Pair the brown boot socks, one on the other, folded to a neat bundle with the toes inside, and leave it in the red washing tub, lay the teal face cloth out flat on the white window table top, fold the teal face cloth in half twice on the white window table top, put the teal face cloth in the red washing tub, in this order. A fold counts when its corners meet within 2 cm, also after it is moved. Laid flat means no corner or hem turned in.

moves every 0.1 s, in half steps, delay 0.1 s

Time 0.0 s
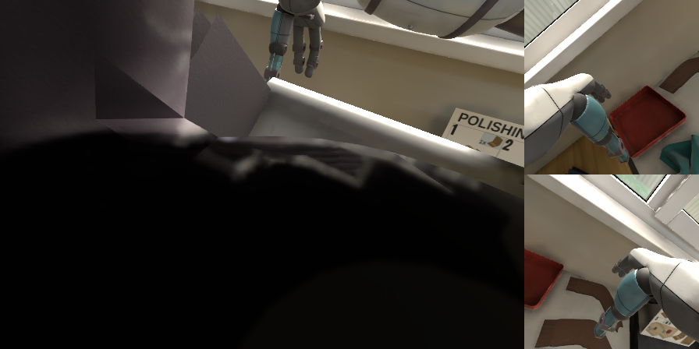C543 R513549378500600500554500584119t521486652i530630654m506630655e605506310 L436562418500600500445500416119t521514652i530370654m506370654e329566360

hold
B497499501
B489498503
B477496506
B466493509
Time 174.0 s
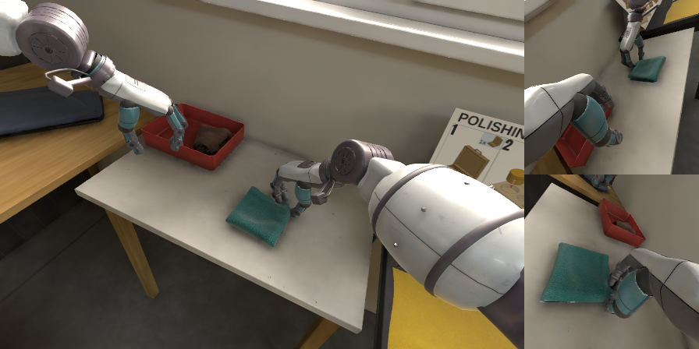C543 R525625361499600502439497579032t522531653i530584654m506584655e574548234 L444595372500600500408500460058t521482654i530403654m506403655e316512325

Rt500508499i499496500m500496499
Rt501514497i499493498m500495498
Ri499493499m500496499
Rt500504500i500496500
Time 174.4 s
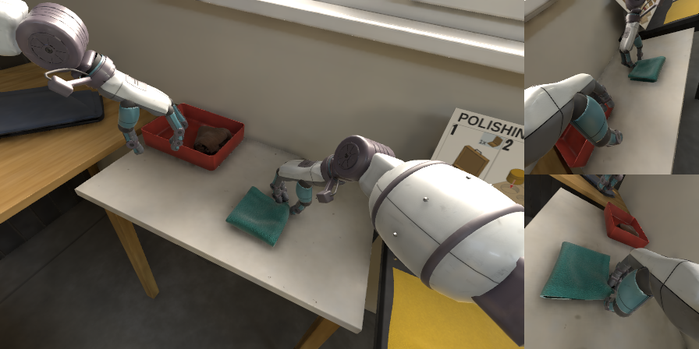C543 R525625361498600502434497575022t522539652i530581653m506581654e573549235 L444595372500600500408500460058t521482654i530403654m506403655e316512325

Rt499498501i500500501
Rt499496502i500501501m500500501
Rm500499501
Rt500497501
hold
R500500500m500499500
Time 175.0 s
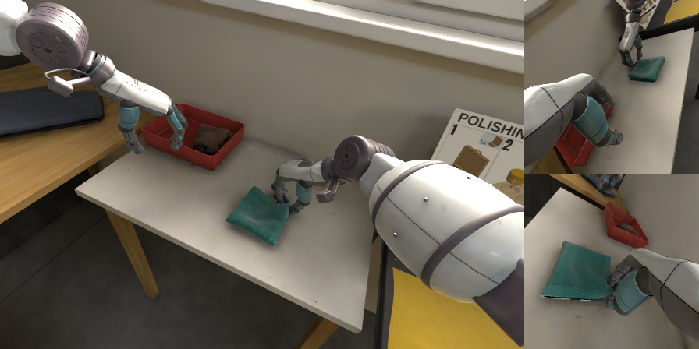C543 R526625361498600502435497576018t522539652i529578654m506578654e573548235 L444595372500600500408500460058t521482654i530403654m506403655e316512325

R500494500
R500490500t500499500
R498488504i500501500
R495488506t500499500
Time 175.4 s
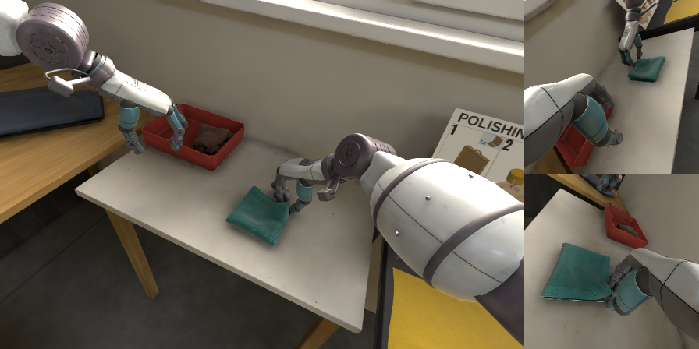C543 R526623361498600502435497576019t522538653i529579654m506577654e573548235 L444595372500600500408500460058t521482654i530403654m506403655e316512325

R495492509
R493496511
R491500512
R493500511t500497501i500502501m500505501
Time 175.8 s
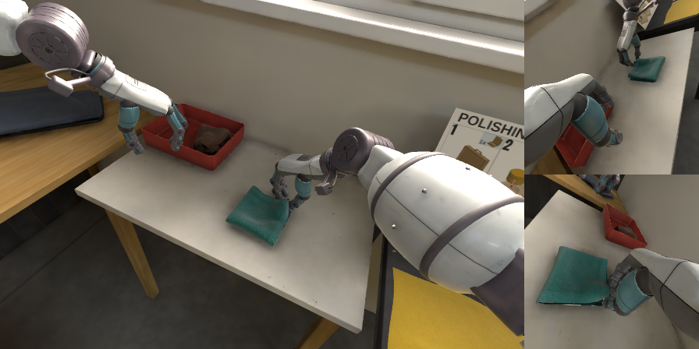C543 R524622363498600502435497576020t522538653i529579654m506577654e572548237 L444595372500600500408500460058t521482654i530403654m506403655e316512325

Rt500494501i500505501m500507501
R498500501m500506500
Rt500497500
hold
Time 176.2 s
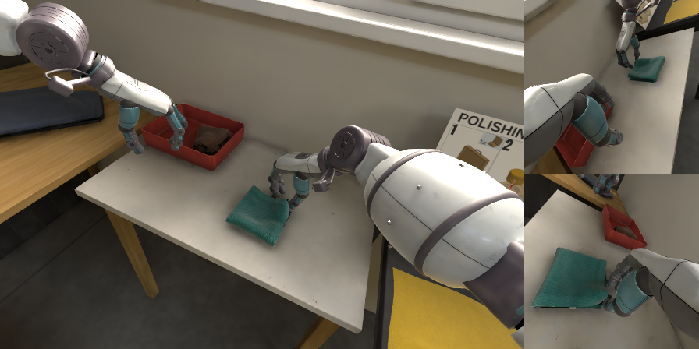C543 R523622365498600502435497576031t521532654i530584655m506584654e571548238 L444595372500600500408500460058t521482654i530403654m506403655e316512325

R500502497504500502500
R505502491512498509500
R511500481521496517500
R513498477524494522500
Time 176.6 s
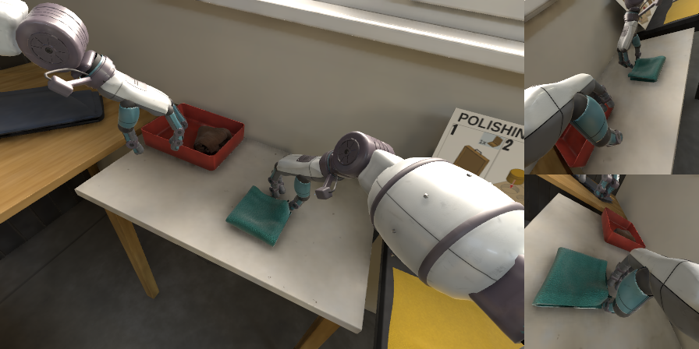C543 R524622364494600507434490575032t521532653i530584655m506584654e572549235 L444595372500600500408500460058t521482654i530403654m506403655e316512325

R510500474523490523500
R506498475523488523500
R502496476523486523500
R497492480520482523500
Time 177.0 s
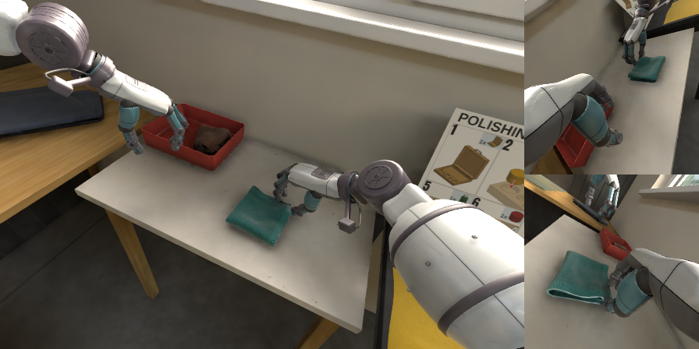C543 R525621359477595523432467566032t521532653i530584655m506584654e573558223 L444595372500600500408500460058t521482654i530403654m506403655e316512325

R496488485516478521500
R494488492512472516500e478518517
R492490496507468512500
R487490503503468508500
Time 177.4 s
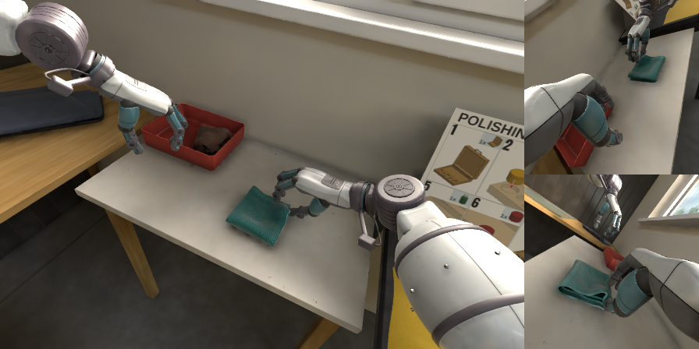C543 R524618356460587528427451549032t521532653i530584655m506584654e569565220 L444595372500600500408500460058t521482654i530403654m506403655e316512325

R484494505500468503500
R484494505498468501500
R488496504497472500500
R492498503499484498500
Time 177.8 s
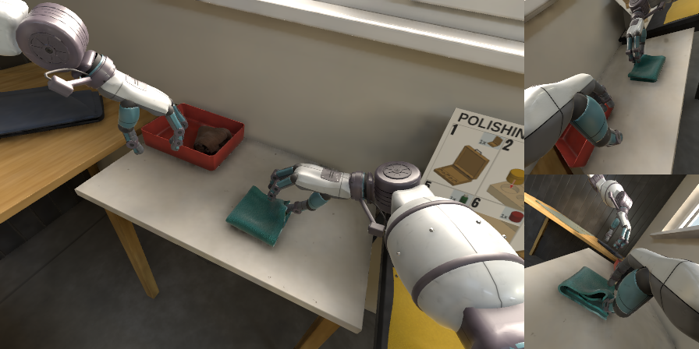C543 R520617356452586519420449530032t521532653i530584655m506584654e564565231 L444595372500600500408500460058t521482654i530403654m506403655e316512325

hold
hold
hold
R500502497495488491500
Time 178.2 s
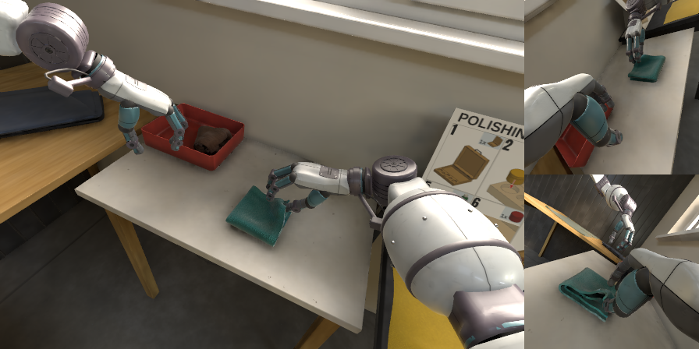C543 R519617356452586516418450527032t521532653i530584655m506584654e562564235 L444595372500600500408500460058t521482654i530403654m506403655e316512325

R501504494493476481500
R501500494494472476500
R501504492494472476500
R503502490496470478500e496464544
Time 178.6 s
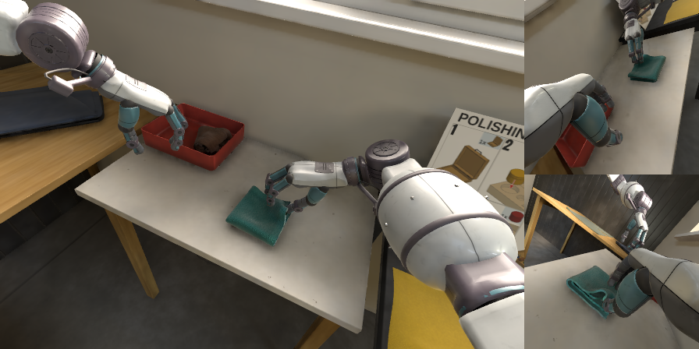C543 R520618355462592506409462514032t521532653i530584655m506584654e561559242 L444595372500600500408500460058t521482654i530403654m506403655e316512325

R501500492498470481500e493466543
R501500494499480488500
hold
R500500500
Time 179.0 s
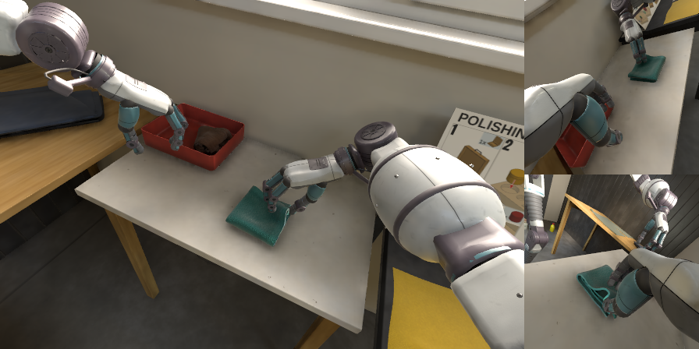C543 R521618353472596500404472498032t521532653i530584655m506584654e560553249 L444595372500600500408500460058t521482654i530403654m506403655e316512325

hold
R500498500499498498500
R498500497499488496500
R495500496499476493500
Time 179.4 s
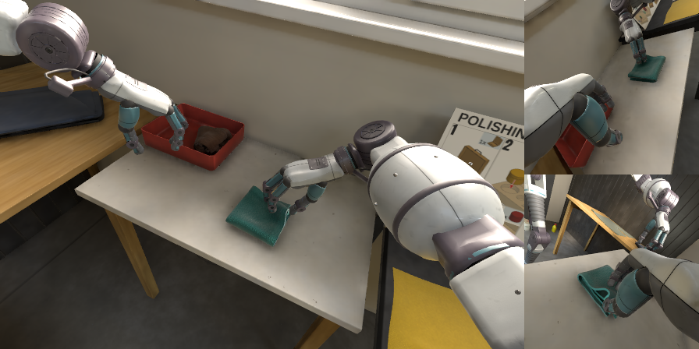C543 R521618352473596499404473497032t521532653i530584655m506584654e560553250 L444595372500600500408500460058t521482654i530403654m506403655e316512325

R495500496501468492500
R496500495503468490500
R496502495503470490500
R499502496501472492500
